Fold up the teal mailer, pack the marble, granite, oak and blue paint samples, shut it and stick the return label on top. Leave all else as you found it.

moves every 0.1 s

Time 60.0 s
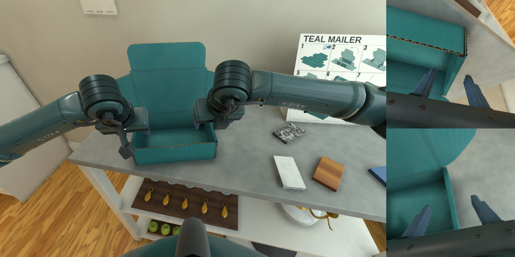C542 R515581344494587548599500512080e592542306 L459586340495587549401502486056e395562290 E500542

R542473482482505501500 L495468492496485484500e486475496
R551485480479505501500 L489477496493476475500
R556497479479506501500 L482485500490470471500
R558504478478506500500 L479491501487468470500
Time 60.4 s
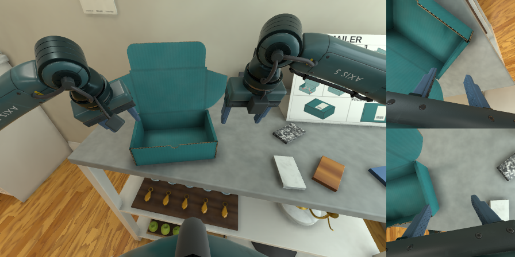C542 R535573336495597524600504505080e606538298 L454575338508590542415528456056e388556286 E500542

R557511477478506499500 L478495500485469471500
R556516476478506499500 L476497500483468472500
R553523475479507498500 L475498500481468474500
R547532475479507498500 L476499500478468476500
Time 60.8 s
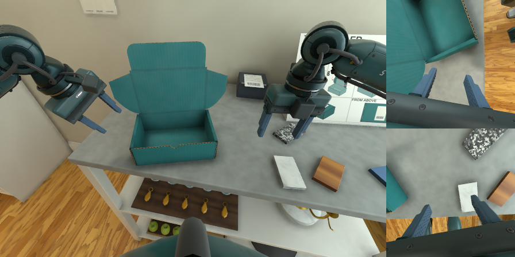C542 R557578327497600495600503495080e618542286 L444573338529591529460539417056e381558276 E500542

R533529480483505498500 L476498500476469478500
R516516490 L476496501474469479500
R504504497497500499500 L481496500479476484500
L490498500489488493500
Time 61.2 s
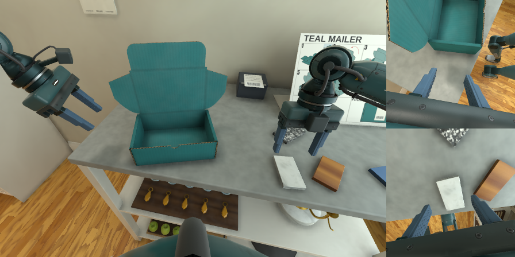C542 R566586322498598480600500491080e621545282 L435571338547587515507513401056e378557271 E500542

hold
hold
L500501500501500500500
hold
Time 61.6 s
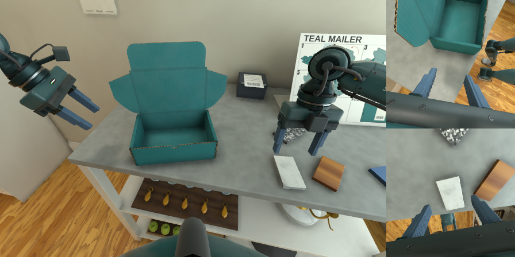C542 R566586322499598479600499491080e621545282 L435571338547587514511510401056e378557271 E500542

hold
R501513498 L501500500
R501525496
R501530494
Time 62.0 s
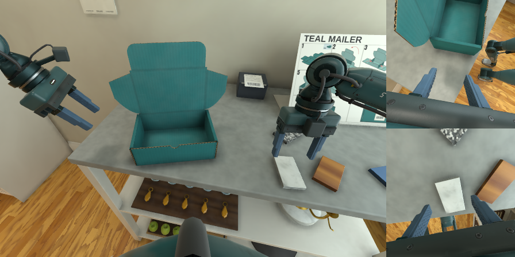C542 R566591321499598479600499491080e621546281 L435571338547587514511510401056e377557270 E500542

R500527494
R500523495
R500518496
R500511498
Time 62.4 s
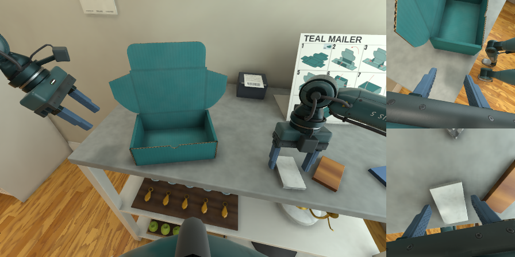C542 R566600319499598479600500491080e622550279 L435571338547587514511510401056e377557270 E500542

hold
hold
hold
R500499500500500500460
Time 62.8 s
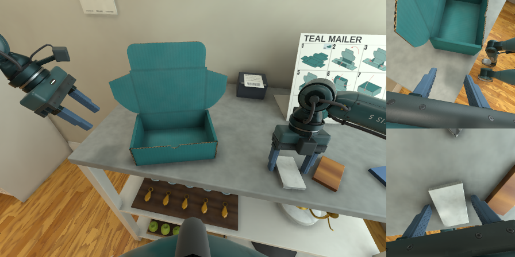C542 R566601319498598479600500491078e622550279 L435571338547587514511510401056e377557270 E500542

R500500500500500500460
R500500500500500500460
R500500500500500500460
R500500500500500500460
